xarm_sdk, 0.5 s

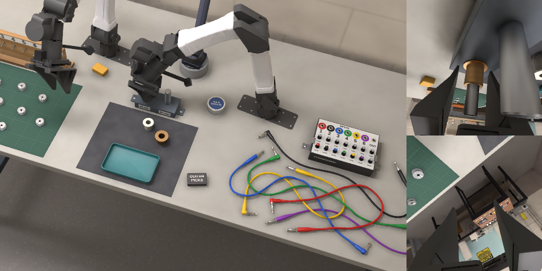R 394 -260 185, 64 20 -74, 14 92 37, 58. L 205 -75 44, 17 -46 -87, 93 36 0, 45. Camera 1238 493 1562, -53 -18 -83, -41 91 6
right.set_servo_cartesian([394.4, -259.7, 184.9, 153.8, 34.1, 156.2])
right.set_gripper_position(657)
left.set_servo_cartesian([205.4, -74.9, 43.5, -179.9, 29.2, 110.9])
left.set_gripper_position(512)

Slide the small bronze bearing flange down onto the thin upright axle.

right.set_servo_cartesian([394.4, -259.6, 184.8, 153.8, 34.1, 156.2])
left.set_servo_cartesian([205.0, -76.5, 66.6, -180.1, 30.9, 110.7])
